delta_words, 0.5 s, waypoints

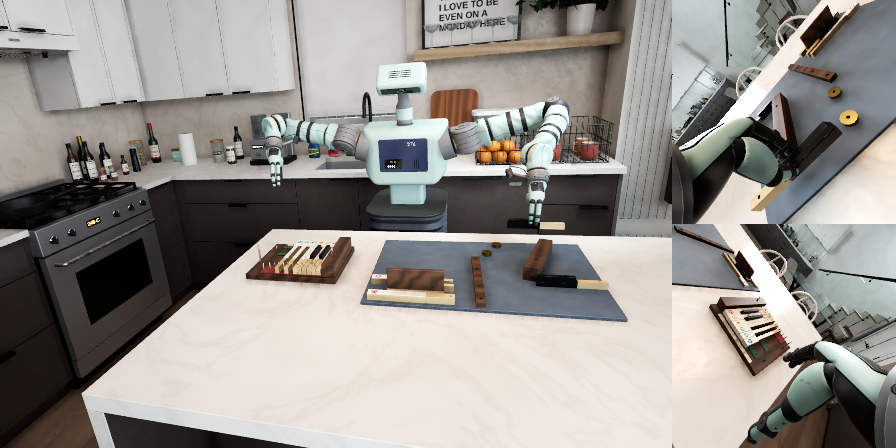R -227 328 1464, 0 100 0, -3 0 -100, 81, tips 13 -10 103, 20 89 104, 5 90 105. L 556 451 1215, 0 100 -1, 26 1 97, 6, tips 12 -30 104, 20 -48 105, 5 -48 105. Base. Camera 1450, -3 33 95, 100 8 0

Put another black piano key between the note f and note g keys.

R right 0t500500499i500500500m500500500 L up 42 tipaway 0 close 6t501489497i499505498m500505498 B500500500
